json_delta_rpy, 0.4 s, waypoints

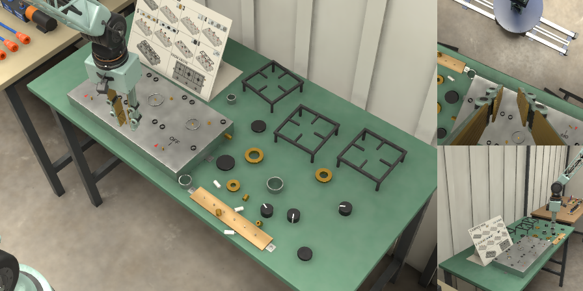R 597 169 236, 0 2 -100, -29 96 2, 34. Camera 22 -810 1435, 43 46 -78, 67 -74 -6

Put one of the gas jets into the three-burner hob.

{"arm": {"position": {"x": 7.8, "y": -132.0, "z": -71.9}, "rotation": {"roll": -1.0, "pitch": -0.4, "yaw": 12.8}, "grip": 0.15}}
